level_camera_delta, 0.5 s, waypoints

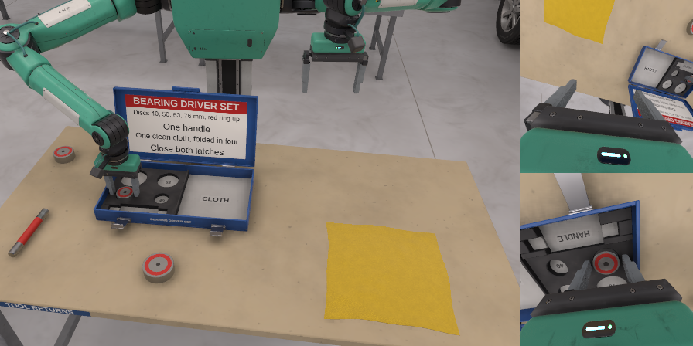R -360 839 896, 0 100 1, -100 0 7, 59. L 181 481 884, 0 100 0, -100 0 -4, 110. Base. Camera 876, 2 65 76, 100 -3 0

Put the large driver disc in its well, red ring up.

R480431517500500501506 B500500500
